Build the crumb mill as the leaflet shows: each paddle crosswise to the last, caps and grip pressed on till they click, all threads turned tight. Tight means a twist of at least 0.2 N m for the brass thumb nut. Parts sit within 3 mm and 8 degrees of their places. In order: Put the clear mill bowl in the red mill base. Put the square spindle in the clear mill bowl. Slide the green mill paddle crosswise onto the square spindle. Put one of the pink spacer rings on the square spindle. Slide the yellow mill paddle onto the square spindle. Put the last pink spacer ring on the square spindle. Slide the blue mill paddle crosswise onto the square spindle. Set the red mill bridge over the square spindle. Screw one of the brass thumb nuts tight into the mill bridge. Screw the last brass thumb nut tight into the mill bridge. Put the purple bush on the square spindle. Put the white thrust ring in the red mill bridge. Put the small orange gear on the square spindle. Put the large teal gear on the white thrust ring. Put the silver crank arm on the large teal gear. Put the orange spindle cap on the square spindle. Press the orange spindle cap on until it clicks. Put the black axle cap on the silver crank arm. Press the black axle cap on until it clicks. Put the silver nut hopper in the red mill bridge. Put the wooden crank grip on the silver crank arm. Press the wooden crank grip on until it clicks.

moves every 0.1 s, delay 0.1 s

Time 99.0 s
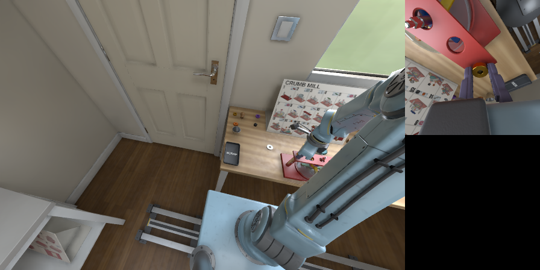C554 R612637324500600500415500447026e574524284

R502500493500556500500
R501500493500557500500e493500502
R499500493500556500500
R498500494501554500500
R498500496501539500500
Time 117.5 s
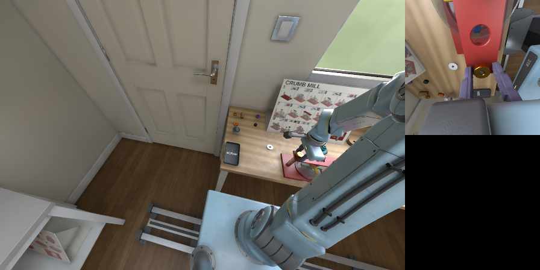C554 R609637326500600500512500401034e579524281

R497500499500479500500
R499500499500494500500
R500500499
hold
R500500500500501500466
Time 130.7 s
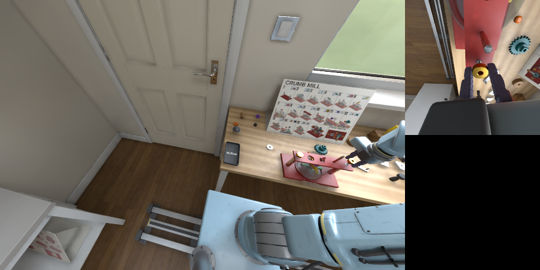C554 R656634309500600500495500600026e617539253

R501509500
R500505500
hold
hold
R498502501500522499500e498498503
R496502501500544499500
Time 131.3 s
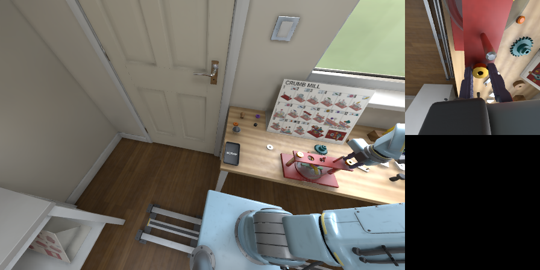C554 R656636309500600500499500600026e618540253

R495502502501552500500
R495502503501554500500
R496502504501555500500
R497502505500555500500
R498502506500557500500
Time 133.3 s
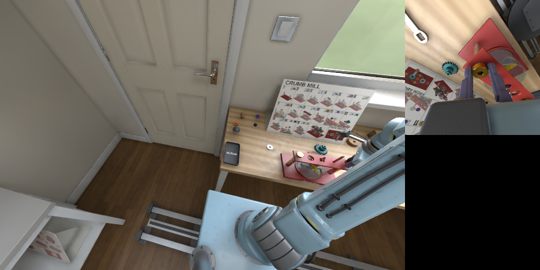C554 R659637314500600500414500450026e600535287

R501502495501558500500
R499502494501559500500
R498502495501558500500
R497502496500557500500
R495502496500558500500e490503515
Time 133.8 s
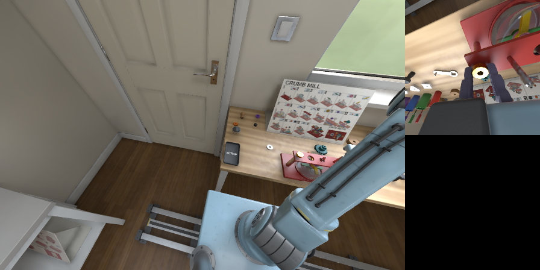C554 R659637311500600500415500553026e595536295

R495502497501557500500
R496502499501543500500
R498502500500521500500
R499502501
hold
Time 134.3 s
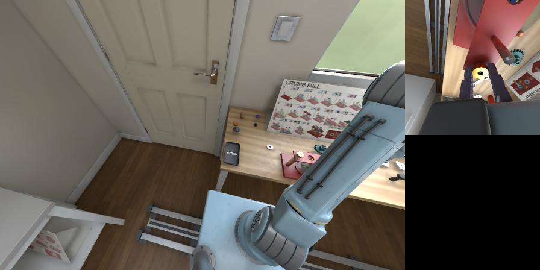C554 R657637309500600500469500595026e592537300

R500502501500500500510
R500502501500500500508
hold
R499501502
hold
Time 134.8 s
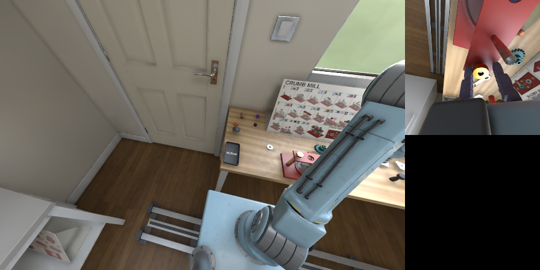C554 R657637309501600500470501595034e592537300

R501500502500486501500
R504499502500463501500
R506499503501449500500
R506499504500445500500
R504499506500445500500e512497483
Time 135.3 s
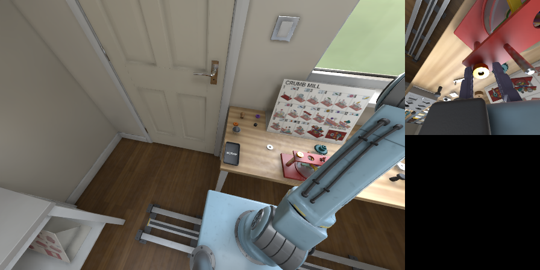C554 R659637310500600500417500555034e596536294

R503500507500445500500e511498483
R501500506500445499500e509499486
R499500508500445500500e508499487
R498500508500445500500e508499488
R497500506499445500500e507499488
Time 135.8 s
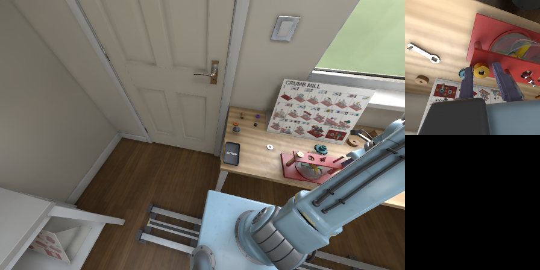C554 R660637314500600500411500455034e601535286

R495500506499445499500
R494500505500444500500
R494500503500445500500
R493500501500445500500
R492500500499444500500
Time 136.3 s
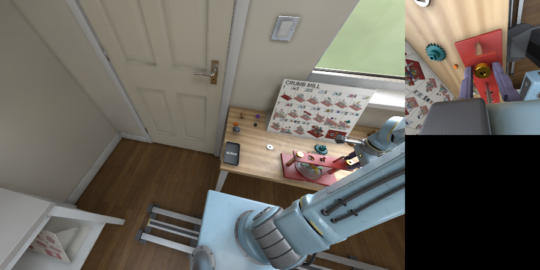C554 R656637316500600500493500400034e604535279

R492500498499444500500
R493500497500445500500e506498483
R494500495500446500500e507499481
R495501494500445500500
R496501494500445499500
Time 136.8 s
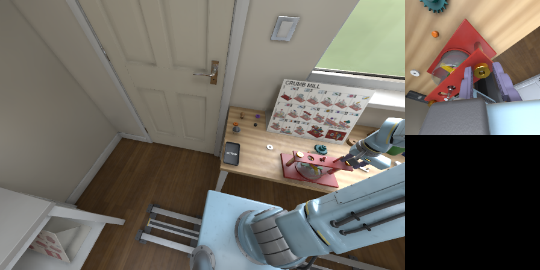C554 R653637315500600500583500444034e607534271

R498500493500444499500
R499500493499444500500
R501500492499444500500
R502500492500444500500e511505480
R503500493500446500500e512506480
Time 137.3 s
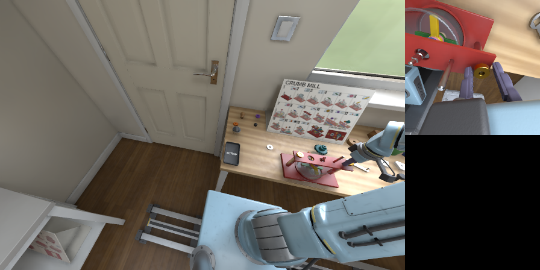C554 R653637311500600500589500545034e611535261

R505500494499447500500e512507483
R506500496499448500500
R506500497500448500500
R507501499500447500500
R507500501500447500500e516513485
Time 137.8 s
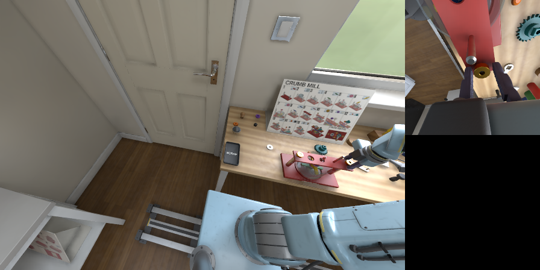C554 R656637309500600500511500599034e617539253

R506500502500455501500e519516482
R503500501500476500500e512511488
R501501500500493500500
hold
hold
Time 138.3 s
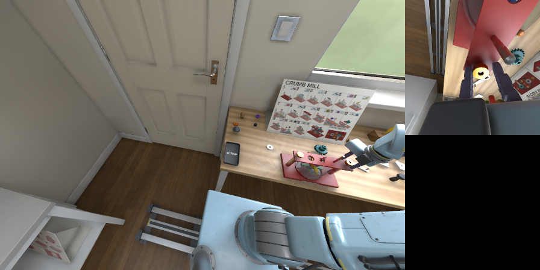C554 R657637309500600500469500595034e623544248

hold
R500500501500500500466
hold
R500500500
hold
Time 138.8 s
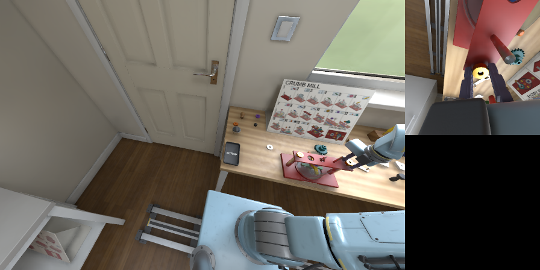C554 R657637309500600500469500595026e623544248

hold
hold
R500500499500502500500
R498500499500518500500e491492509
R495500499500539500500
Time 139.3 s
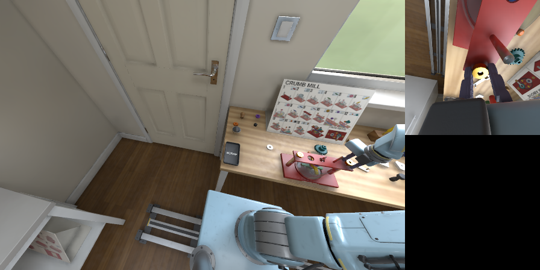C554 R657637309500600500480500598026e621542250

R494500500500551500500
R494500501500553500500
R495500502500552500500
R495500504500553500500
R496500505501554500500
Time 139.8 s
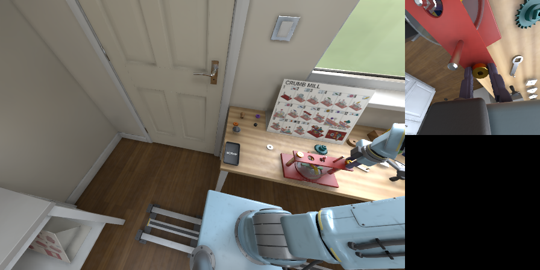C554 R654637310500600500570500572026e614537258

R497500506501555500500
R498500506500555500500
R499499507500555500500
R501499507501556499500
R502499507501555499500
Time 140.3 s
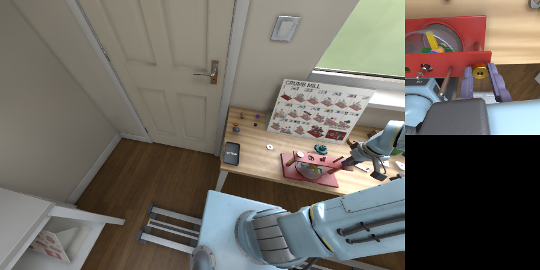C554 R653637313500600500597500476026e608534268

R503499506500556500500
R504499506500555500500
R505499505501555500500e496500513
R506499504501556500500e497501512
R507499502500555500500
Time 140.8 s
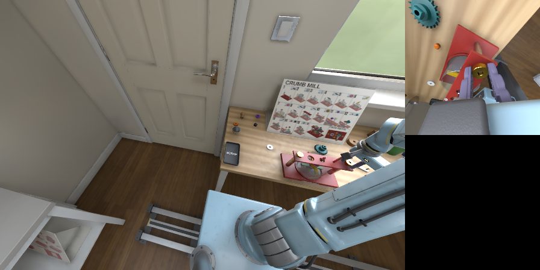C554 R655637315500600500528500404026e605534276

R507499501500556500500
R507499499501555500500
R506499498501556500500
R506500497501556500500
R505500496501556500500
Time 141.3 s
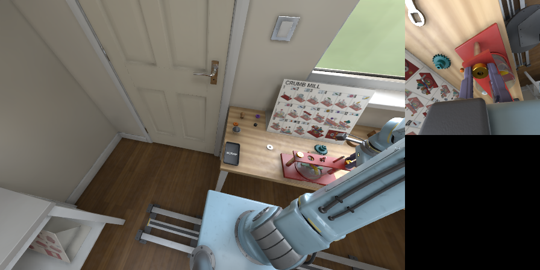C554 R658637315500600500431500428026e602535284

R503500495501555500500e494501510
R502500494500556500500e494501510
R501500494500556500500
R499500494501556500500
R498500494501556500500
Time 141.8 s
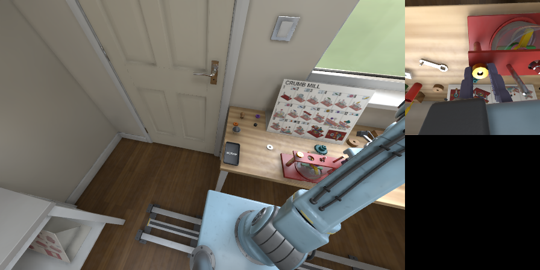C554 R659637312500600500403500523026e598536291

R497500495500556500500
R495500496500556501500
R494500497501556501500e489502514
R495500498500542500500e492502510
R497500500500520500500e496501505
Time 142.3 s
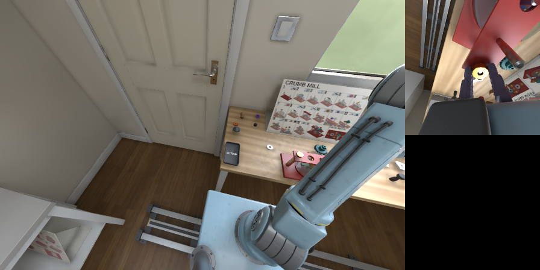C554 R657637309500600500466500594026e592537299

hold
R499500501500500500500
hold
hold
R499500501500499500510
R499500501500499500508
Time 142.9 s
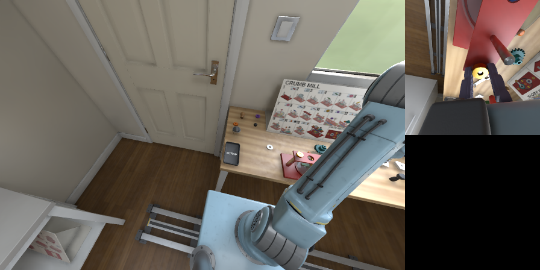C554 R657637309501600500471500596026e592537299

hold
hold
R501500501500486501500
R504500501500464501500
R506500503500449500500
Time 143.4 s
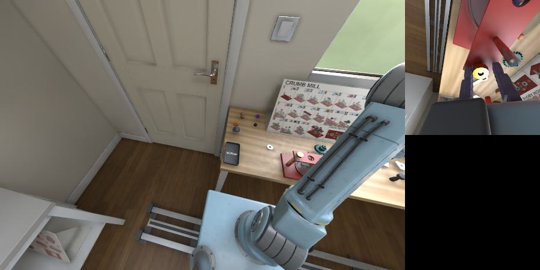C554 R658637309500600500449500586034e594537297

R506500504500444500500
R505500506500444500500
R504500507500444500500
R501500507500444500500e510498484
R499500507500445500500e509498484
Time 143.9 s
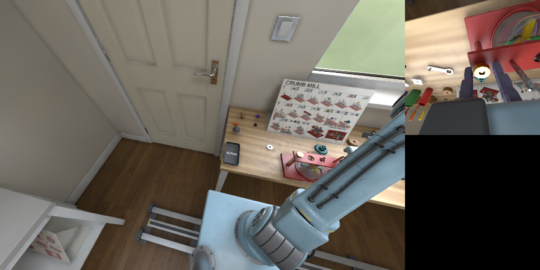C554 R660637312500600500400500499034e599536289

R498499507500444499500e508498486
R497500507500444499500e507499488
R495500506499444500500e507499488
R494500505499444500500
R494499504500444500500
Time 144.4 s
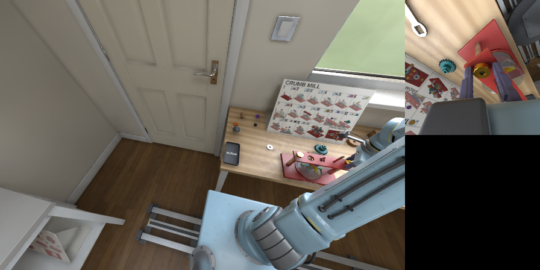C554 R658637316500600500451500413034e603535282

R493500502500444500500
R492500500499444500500
R492500498499445500500
R493500497500445500500
R494501496500444500500e507499481
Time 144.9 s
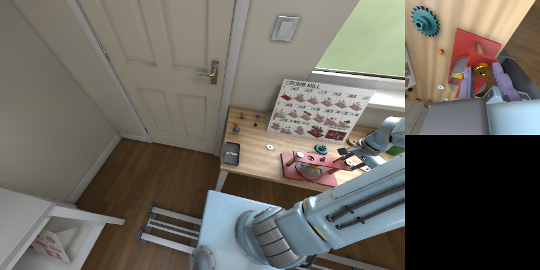C554 R654637316500600500551500414034e606534275

R495500495500444500500
R496500493500445500500
R497500493500444500500
R499500492500445500500
R501501492499445500500
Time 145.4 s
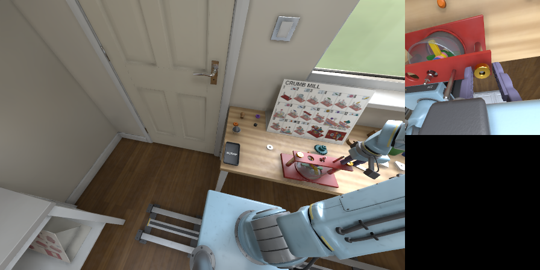C554 R652637312500600500600500501034e609535265

R502500493500444499500e510505481
R503500494500444500500e511506480
R504500493500446500500e511507482
R506500495500447500500e511507484
R506500496500447500500e513509485
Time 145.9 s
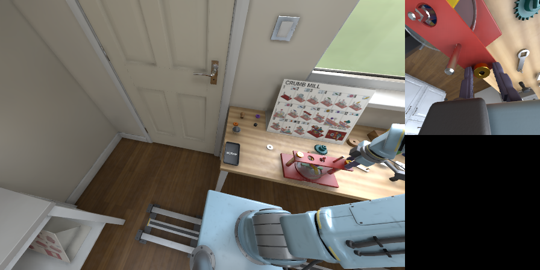C554 R654637309500600500550500587034e615537256

R507501499499448500500e513510486
R507501501499447500500e515512487
R506500502500454500500e517515484
R503500501500474500500e512511487
R501500501500492500500
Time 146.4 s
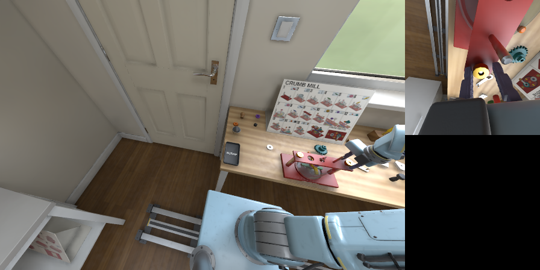C554 R657637309500600500470500595034e622544248

hold
hold
R500500500500501500466
hold
hold
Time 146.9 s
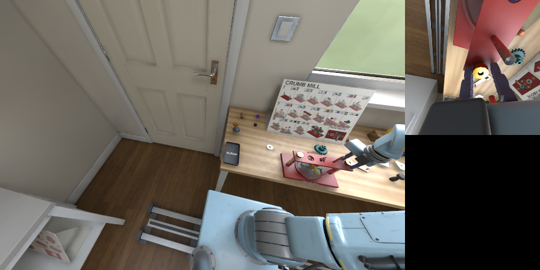C554 R657637309500600500470500595026e623544248

hold
hold
hold
R499501499500506500500e496496504
R497500499500526500500e488489513
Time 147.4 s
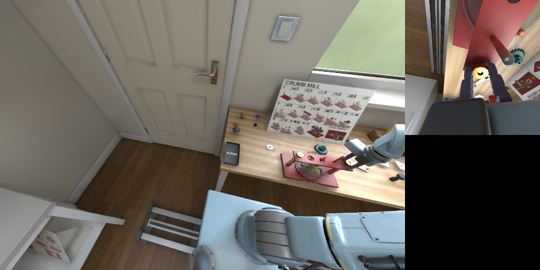C554 R657637309500600500473500596025e622543249

R495500499500545500500
R494500500500552500500
R494500502501553500500
R495500503501553500500
R495500504501553500500
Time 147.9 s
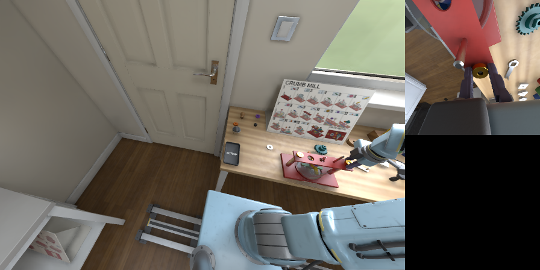C554 R654637310500600500569500573025e615537258

R496500505501553500500
R497500506501555500500
R499500506500556500500
R500500507500555500500
R501500507500556500500e493498515
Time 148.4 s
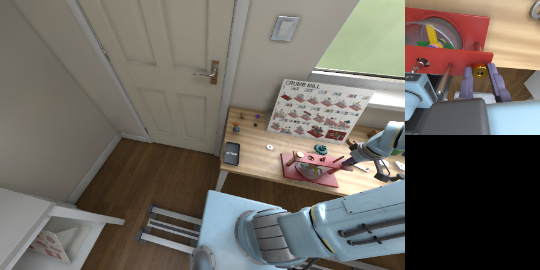C554 R653637313500600500599500489025e609535267

R502500506500556500500e494499514
R504500506501556500500e494500515
R505500505501556500500e494500516
R505500504500555500500e494500515
R506500503500556500500
